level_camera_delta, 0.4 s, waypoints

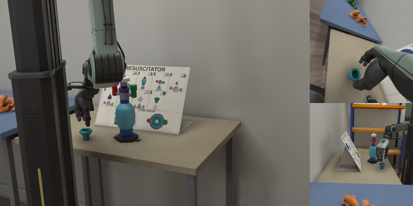R -315 477 1593, 0 100 0, -43 0 90, 67, tips 19 13 149, 31 99 150, 8 99 150, -13 49 80. Base. Camera 1328, -1 25 97, 100 4 0

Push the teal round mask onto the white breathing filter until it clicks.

R500542501500501500501t500500500i500499500m500500500r500500500 B500500500
